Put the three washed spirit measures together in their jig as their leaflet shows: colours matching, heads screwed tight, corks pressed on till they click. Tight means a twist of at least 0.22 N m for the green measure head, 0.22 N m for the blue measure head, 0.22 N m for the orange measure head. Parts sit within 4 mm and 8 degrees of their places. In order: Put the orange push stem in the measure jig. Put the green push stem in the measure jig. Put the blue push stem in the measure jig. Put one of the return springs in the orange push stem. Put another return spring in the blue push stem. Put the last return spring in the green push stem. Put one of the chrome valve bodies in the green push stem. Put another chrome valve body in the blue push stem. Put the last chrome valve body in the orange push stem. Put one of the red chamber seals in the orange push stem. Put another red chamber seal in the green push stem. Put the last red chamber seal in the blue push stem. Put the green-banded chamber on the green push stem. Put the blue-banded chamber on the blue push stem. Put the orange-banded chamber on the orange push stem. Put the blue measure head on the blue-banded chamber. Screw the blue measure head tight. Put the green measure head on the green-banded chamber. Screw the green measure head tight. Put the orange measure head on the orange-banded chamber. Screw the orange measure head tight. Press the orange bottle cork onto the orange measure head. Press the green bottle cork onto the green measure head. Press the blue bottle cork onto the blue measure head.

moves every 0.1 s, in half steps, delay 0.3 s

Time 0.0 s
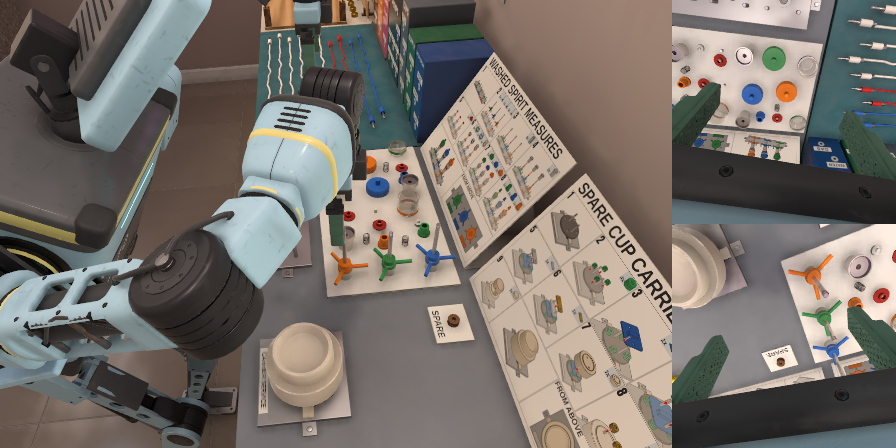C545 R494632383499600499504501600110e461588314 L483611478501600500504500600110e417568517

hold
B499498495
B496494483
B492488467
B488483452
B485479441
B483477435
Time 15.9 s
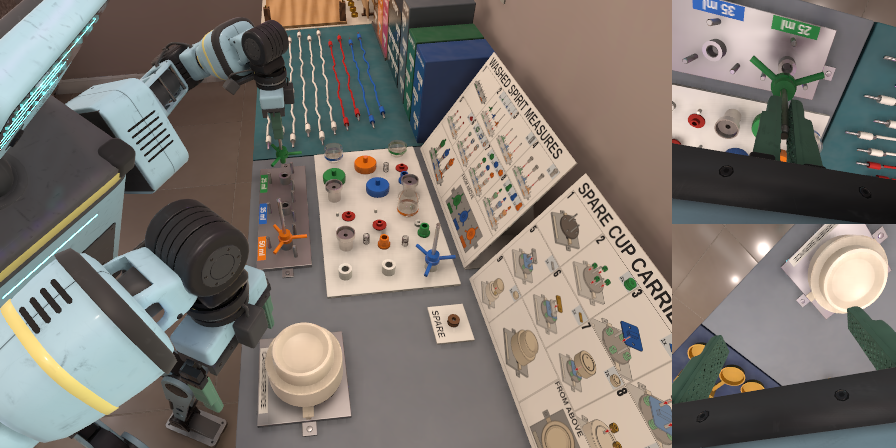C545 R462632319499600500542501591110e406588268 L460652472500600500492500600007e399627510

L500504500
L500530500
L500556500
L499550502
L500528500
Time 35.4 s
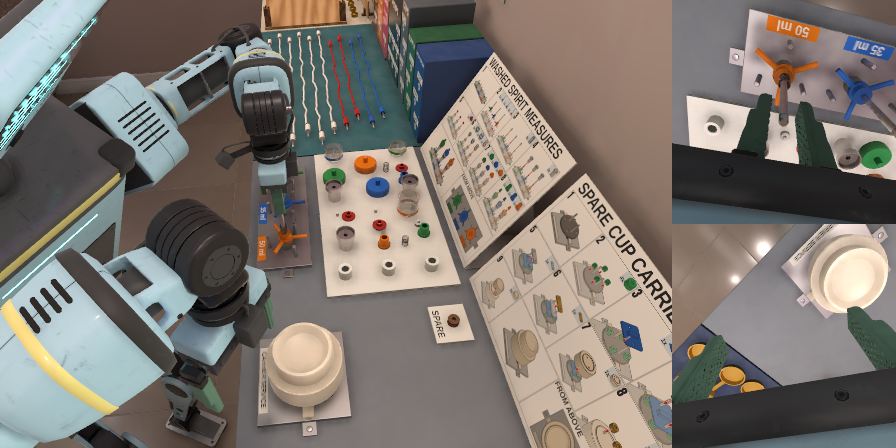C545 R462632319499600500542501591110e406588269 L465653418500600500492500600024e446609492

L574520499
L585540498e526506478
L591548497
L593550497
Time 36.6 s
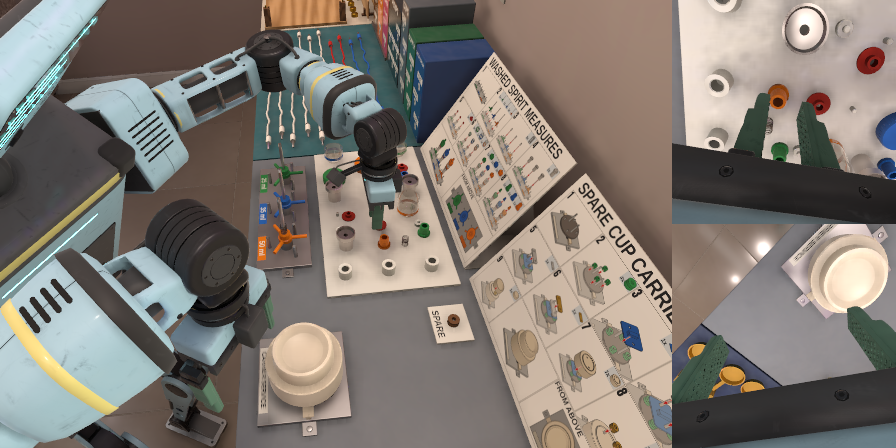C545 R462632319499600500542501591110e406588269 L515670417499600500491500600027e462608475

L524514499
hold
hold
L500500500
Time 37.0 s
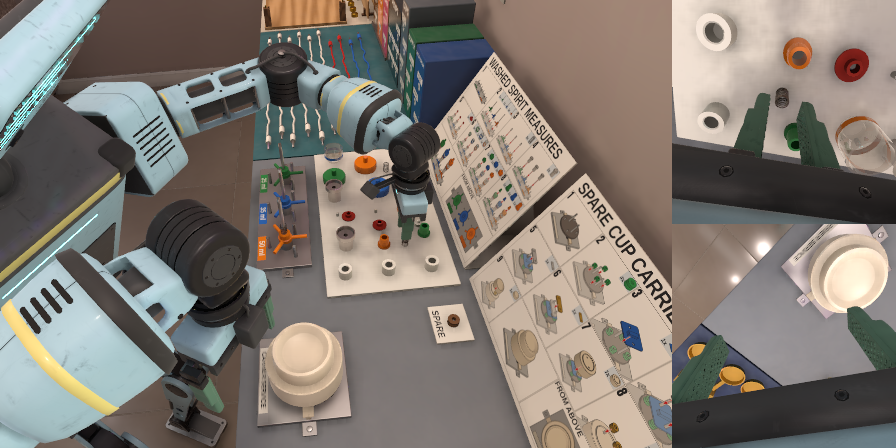C545 R463632319499600500542501591110e406588269 L529678417499600500491500600027e469610464

L500502500
L501514498
L500526500
L500528500
L500522500
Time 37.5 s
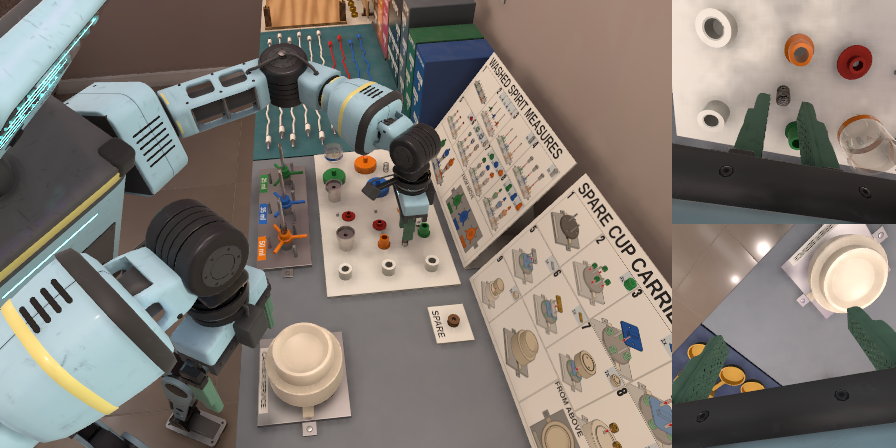C545 R462632319499600500542501591110e406588269 L529678417500600500491500600027e469611464

L501516498e501496496
L500510500e501490496
L500504500e501498498
Le501500498
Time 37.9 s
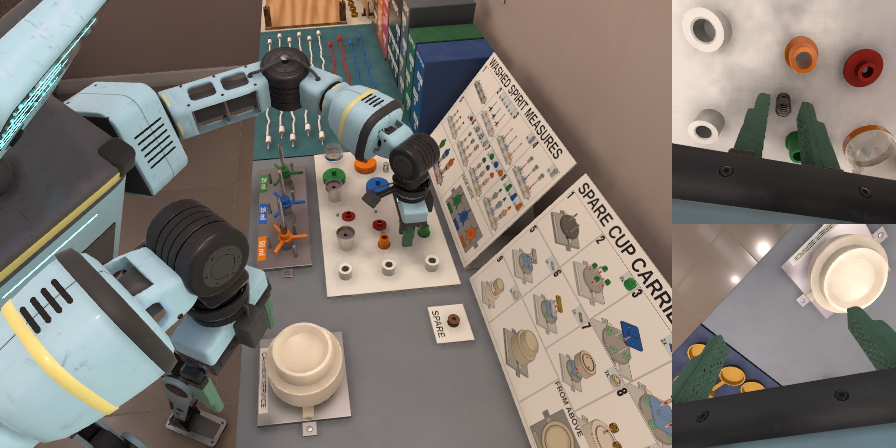C545 R462632319499600500542501591110e406588269 L529683417500600500491500600027e470612463

hold
L501498498500500500483
hold
L500500500
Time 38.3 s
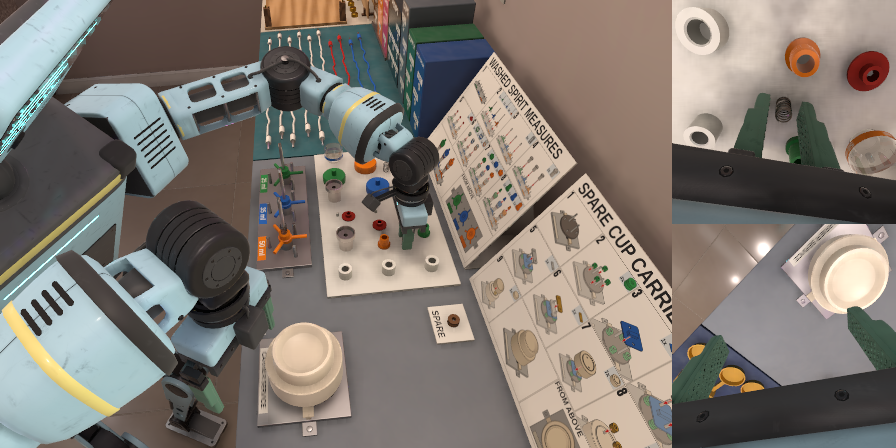C545 R462633319499600500542501591110e406588269 L529685417500600500491500600027e470612462

hold
L500496500
L500480500500502500495
L497460500
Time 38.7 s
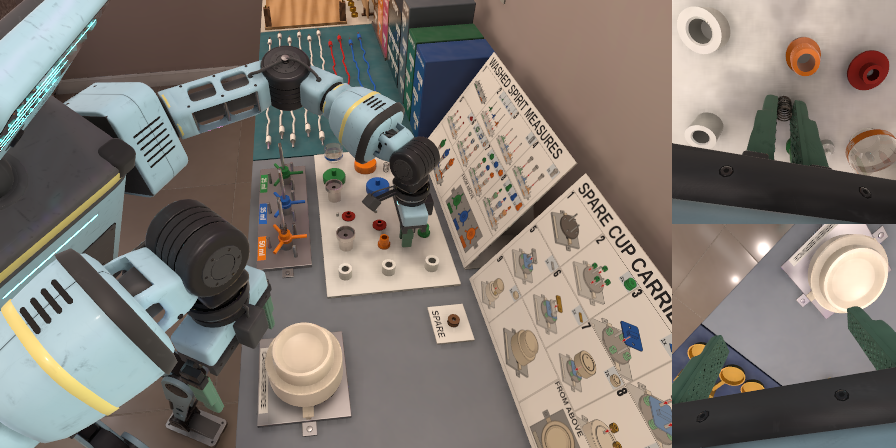C545 R462632319499600500542501591110e406588269 L529685416500600500491500600013e470611462

L486448507500500500500
L470446514
L443452525
L419456534
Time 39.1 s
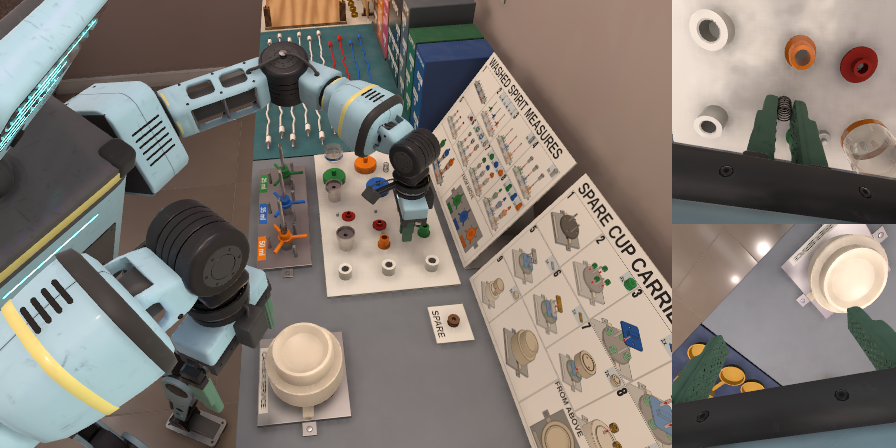C545 R463632319499600500542501591110e406588269 L529679416500600500492500600013e470609463

L409458541e445506579
L409456541
L409456541
L407458540
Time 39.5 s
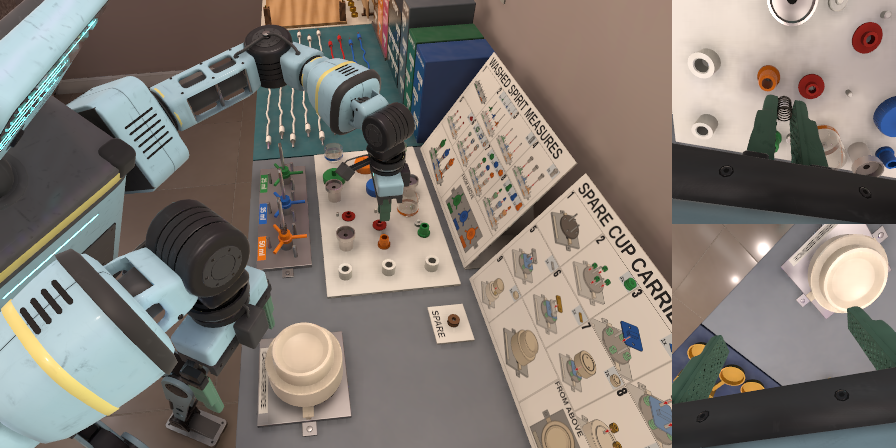C545 R462632319499600500542501591110e406588269 L515668423501600500492500600013e462606475

L406456541
L406456541
L406456541
L409458541502500501500
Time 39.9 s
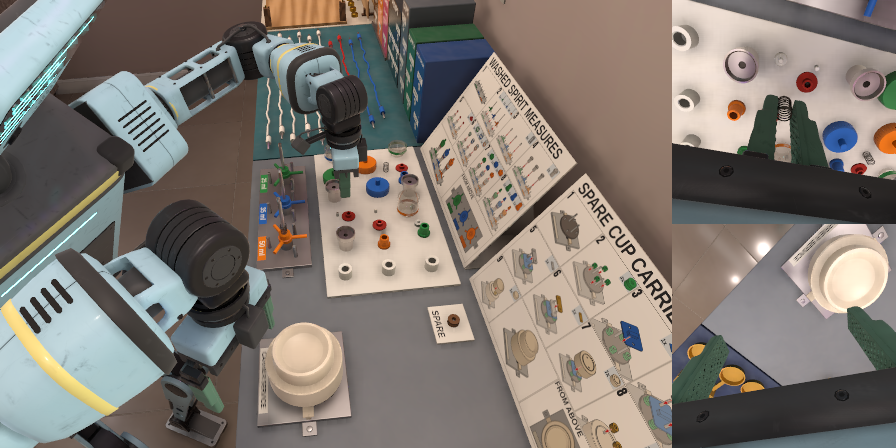C545 R462632319499600500542501591110e406587268 L495659431501600500492500600013e448609490

L414466538
L423476533
L439492527
L455504520
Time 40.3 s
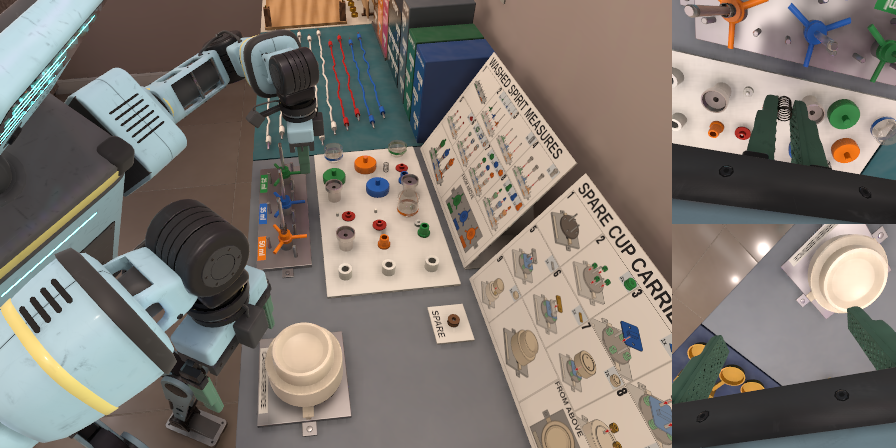C545 R462632319499600500542501591110e406587268 L475649440501600500492500600013e434617500

L475506511
hold
hold
hold
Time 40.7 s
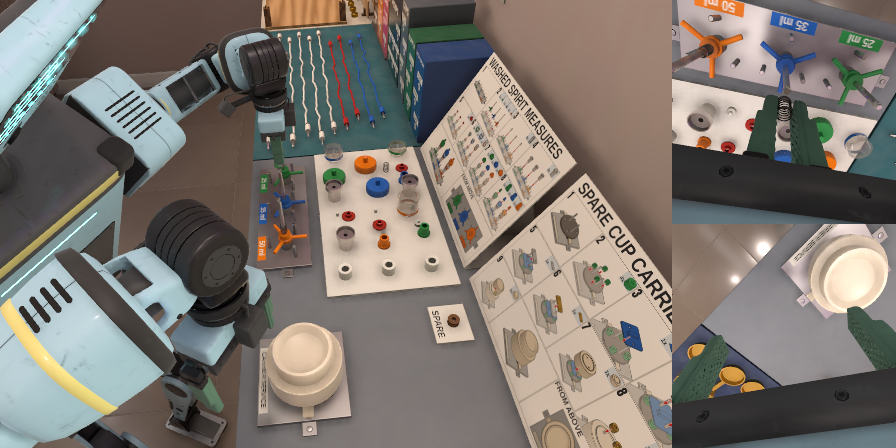C545 R462632319499600500542501591110e406587268 L463648445500600500492500600013e425625504

L500512500
L497524500
L497526500
L500524500
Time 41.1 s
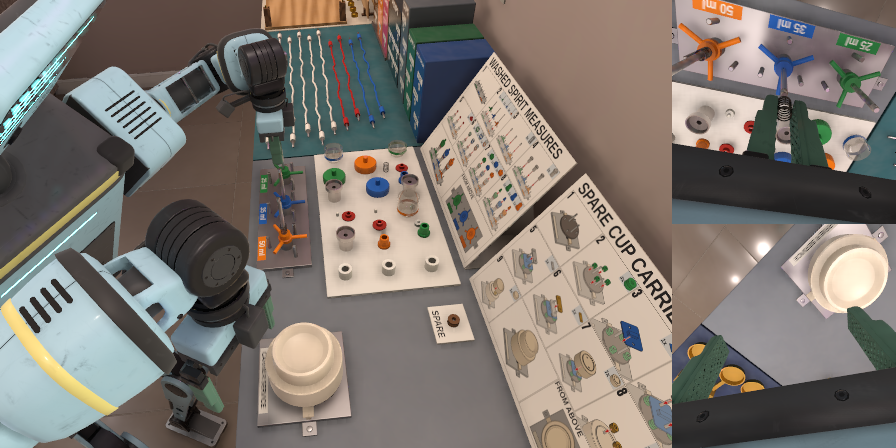C545 R462632319499600500542501591110e406587268 L462648446500600500492500600013e424626504

L500532500
L500546500
L500566500
L500576500e476510506
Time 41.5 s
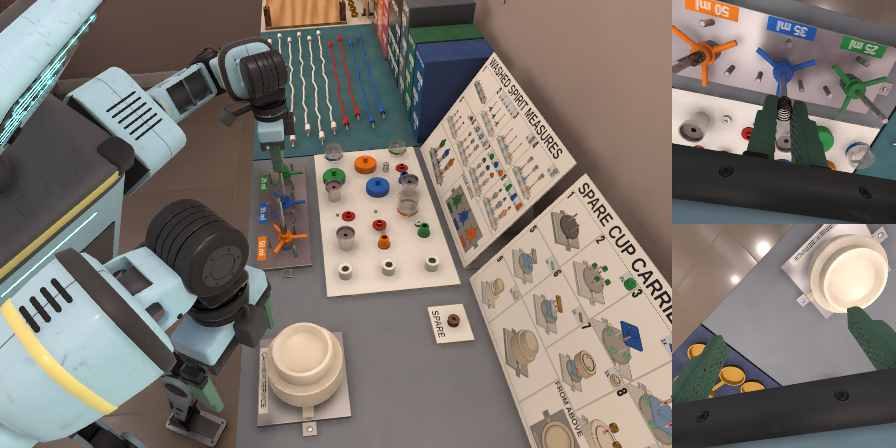C545 R462632319499600500542501591110e406587268 L462654446500600500492500600013e422628505

L500562500
L498540499
L500524500498500499500
L500516500
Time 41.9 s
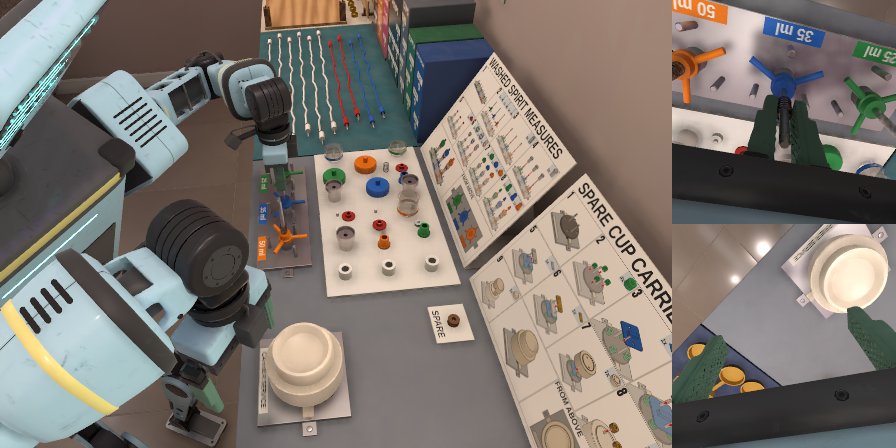C545 R462633319499600500542501591110e406588268 L462669446499600501492499600013e418630506

hold
L500502500
hold
hold
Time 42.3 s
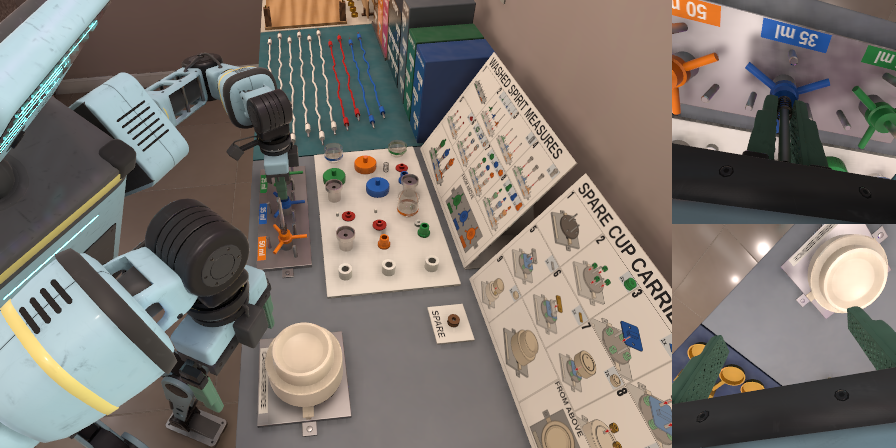C545 R462632319499600500542501591110e406588269 L462674446500600500492500600013e416631506

L500500500500500500511
hold
hold
hold
L500496500
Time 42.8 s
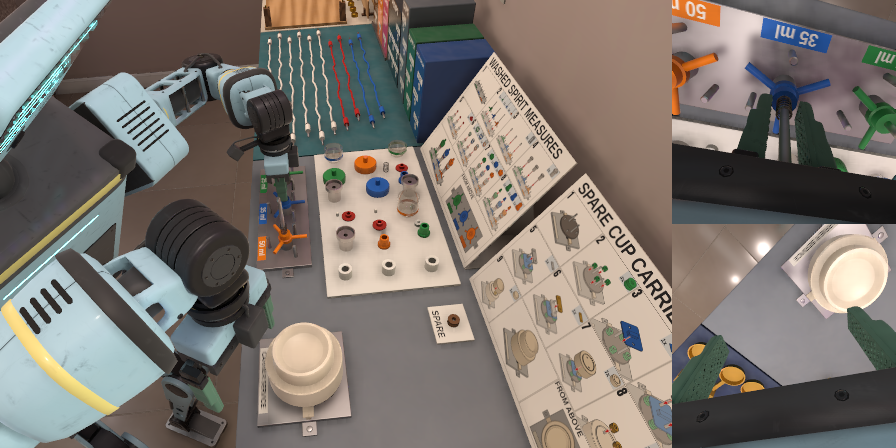C545 R462632319499600500542501591110e406588269 L462674446500600500492500600024e416631506

L500478500
L500456500
L500428500
L502410501
L512418507
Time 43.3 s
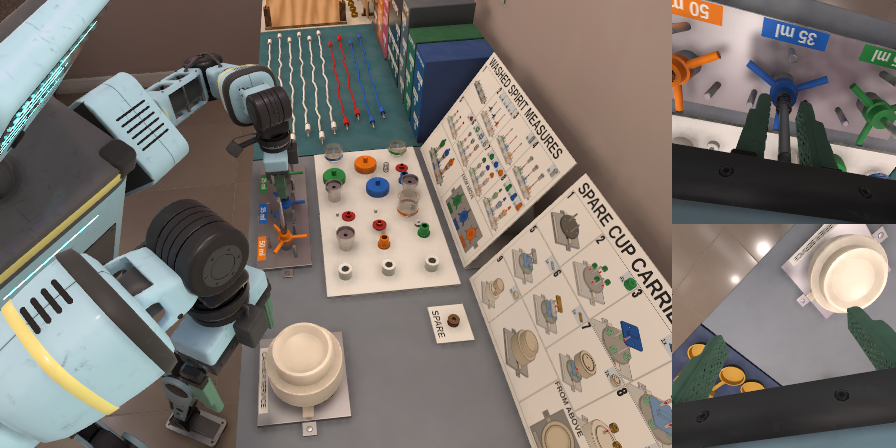C545 R462632319499600500542501591110e406588269 L462670446500600500492500600024e417631506

L525440513
L542470522
L557498532502500501503
L572522542
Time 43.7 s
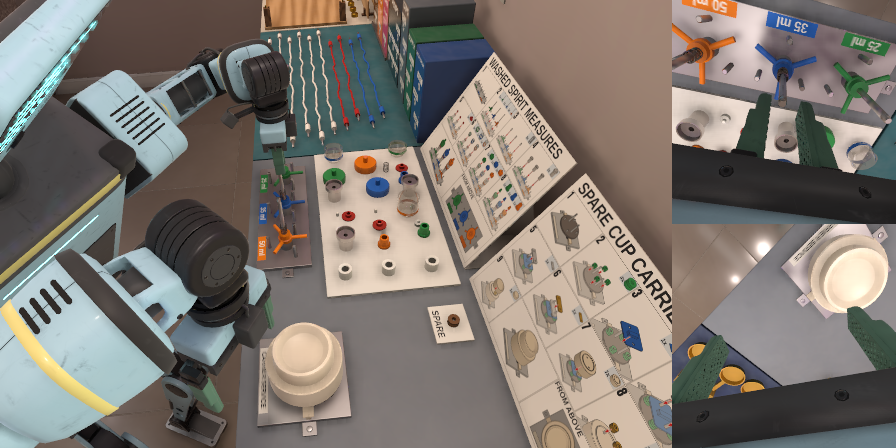C545 R462632319499600500542501591110e406588269 L464653447501600500492500600024e422629505

L584538546500500500503
L587546549
L588546550
L588546550
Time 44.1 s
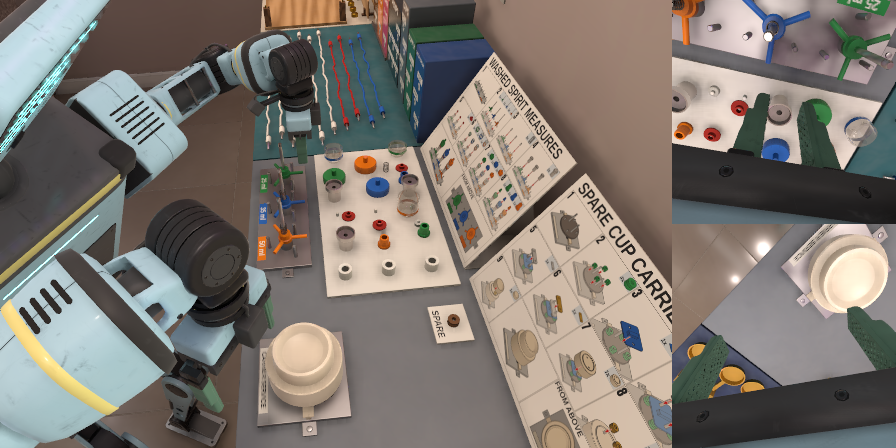C545 R462632319499600500542501591110e406588269 L477654454499600500492500600028e425626504

L588546550
L588546550
L588544550
L588546550
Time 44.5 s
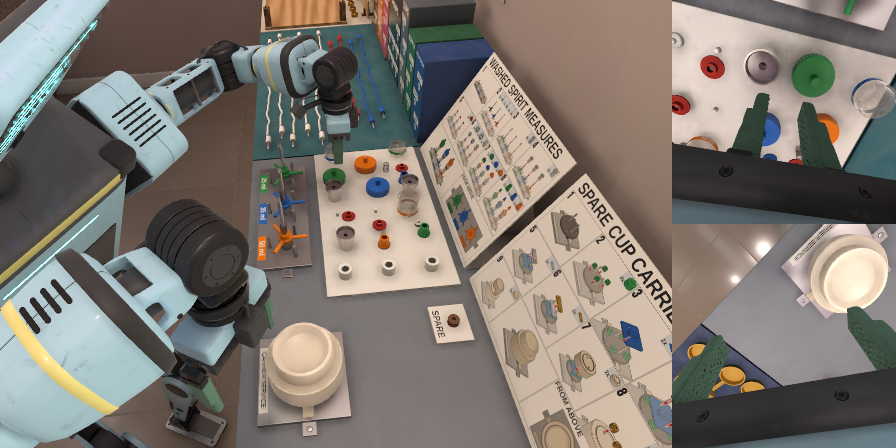C545 R462632319499600500542501591110e406588269 L499665466499600500492500600028e432622502

L587544549
L569534539
L546522526
L525512513
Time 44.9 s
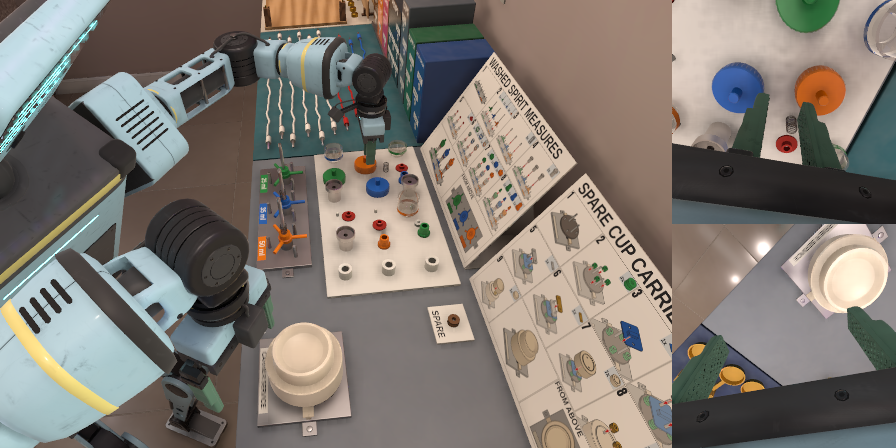C545 R462632319499600500542501591110e406588269 L518675477499600500492500600028e443615495

hold
hold
hold
L501514498
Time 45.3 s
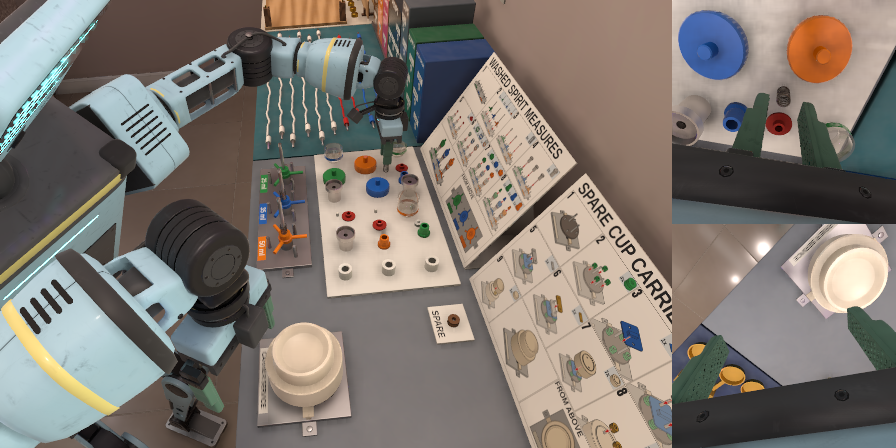C545 R462632319499600500542501591110e406588269 L524678481500600500492500600028e449613490

L503528500
L502530501
L500522500
L500516500
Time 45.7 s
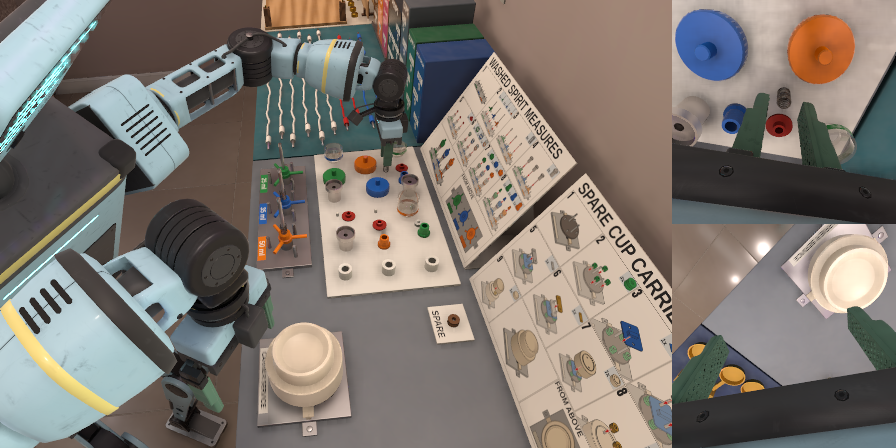C545 R462632319499600500542501591110e406588269 L525681481500600500492500600028e449613490

L500512500
hold
hold
L500500500500500500481
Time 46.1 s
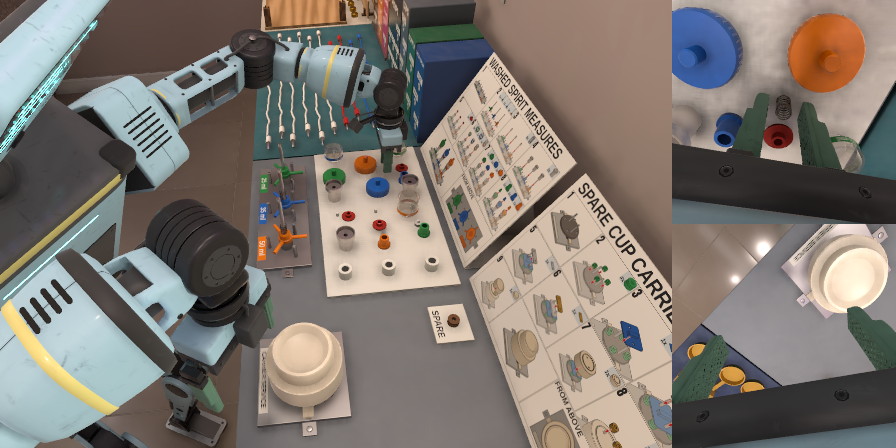C545 R462632319499600500542501591110e406588269 L525684481500600500492500600028e450614490

hold
hold
hold
L498496499
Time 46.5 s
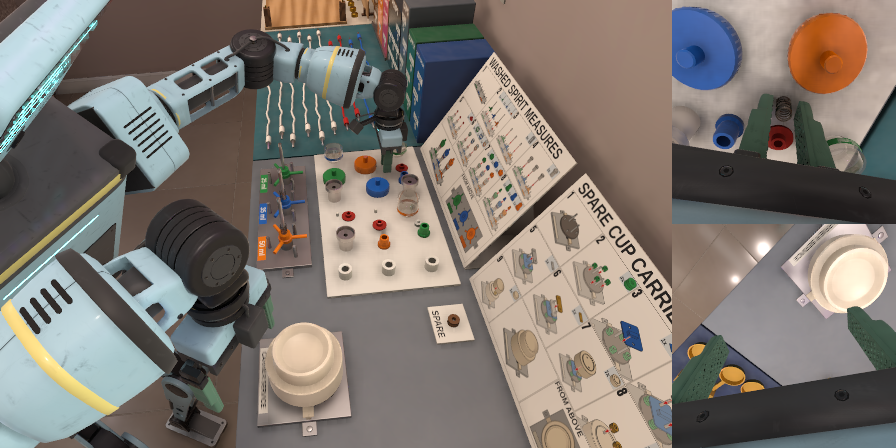C545 R462632319499600500542501591110e406588269 L525685481500600500492500600014e450614490

L500482500500500500495
L498466499
L490452499
L476448498
L450452495
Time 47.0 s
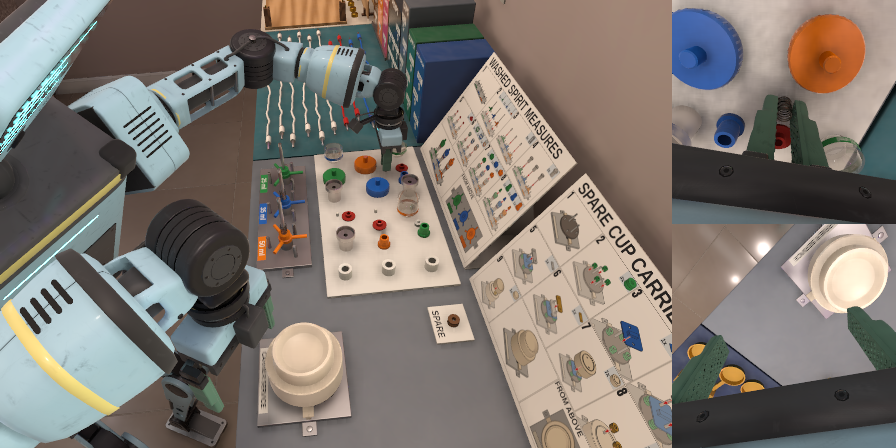C545 R462632319499600500542501591110e406588269 L525683481500600500492500600014e449613490

L427458491
L414460491
L410460490e432544537
L408460489e433540530
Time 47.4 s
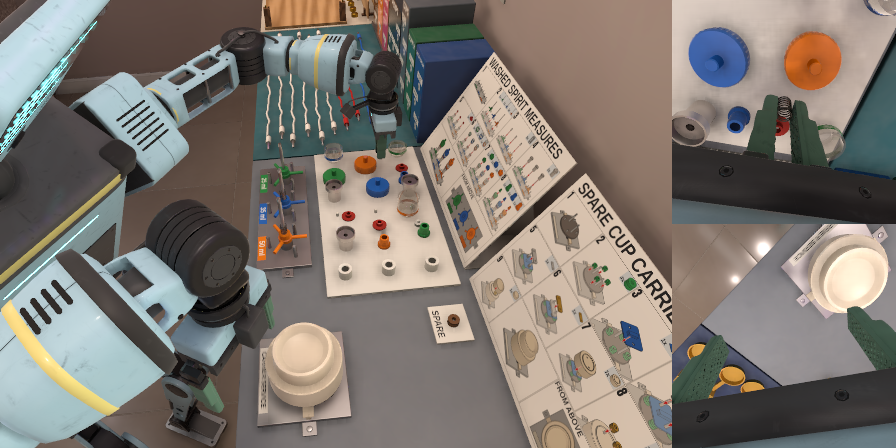C545 R463632319499600500542501591110e406588269 L517671480501600500492500600013e439617498

L405458489e440538523
L405458489e443536518
L408458489e446528515
L407460490e443512515
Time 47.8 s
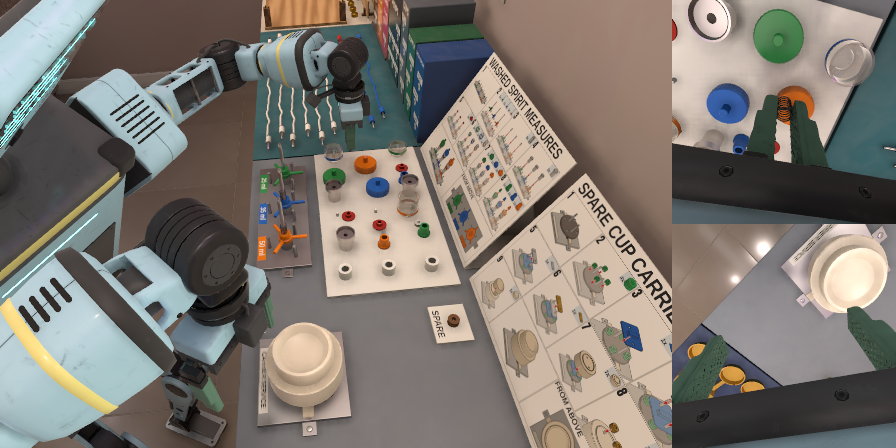C545 R462632319499600500542501591110e406587269 L499663478501600500492500600013e428624503

L408460489e444496514
L415470489e442488514
L427482491e443488512
L444496492e451490509
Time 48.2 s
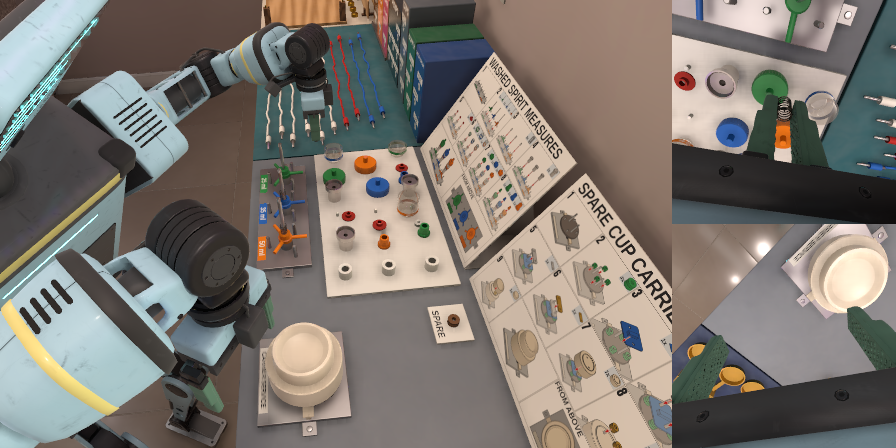C545 R462632319499600500542501591110e406588269 L479654475501600500492500600013e415630507

L458506494e455490507
L477506496e471488504
L491502498e487496503
hold
